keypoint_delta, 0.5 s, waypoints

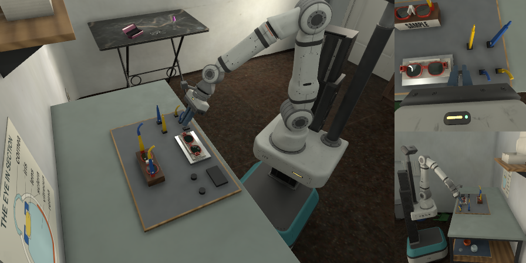R -49 676 815, -49 84 -23, -43 0 90, 9. Base. Camera 741, 0 67 74, 100 0 0

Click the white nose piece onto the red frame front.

R519493412496500506503500491
